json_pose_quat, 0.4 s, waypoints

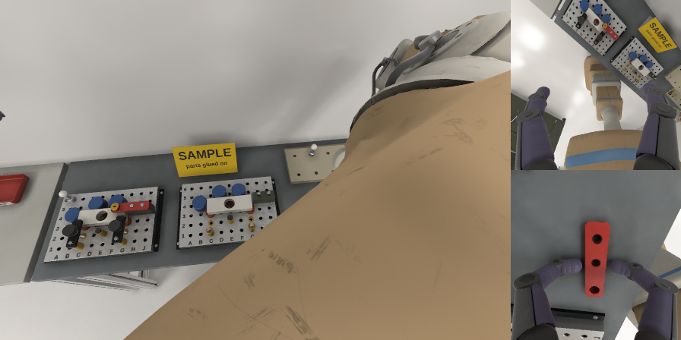R 64 -340 -1, 0 0 -100, -81 59 0, 35, tips 0 -26 130, 0 26 130. L 402 77 527, 0 0 -100, 0 -100 0, 126, tips 0 75 146, 0 -74 147. Base. Head -49 60. Camera 58 -53 722, 33 -37 -87, -75 -66 0
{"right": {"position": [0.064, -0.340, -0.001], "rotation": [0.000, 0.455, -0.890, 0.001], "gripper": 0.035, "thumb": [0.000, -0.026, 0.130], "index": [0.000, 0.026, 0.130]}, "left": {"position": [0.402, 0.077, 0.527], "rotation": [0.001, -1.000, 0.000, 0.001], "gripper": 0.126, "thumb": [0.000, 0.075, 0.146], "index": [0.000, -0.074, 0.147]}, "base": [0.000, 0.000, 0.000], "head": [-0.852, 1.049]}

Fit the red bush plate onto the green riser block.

{"right": {"position": [0.064, -0.340, -0.002], "gripper": 0.023, "thumb": [0.000, -0.022, 0.130], "index": [0.000, 0.018, 0.130]}}
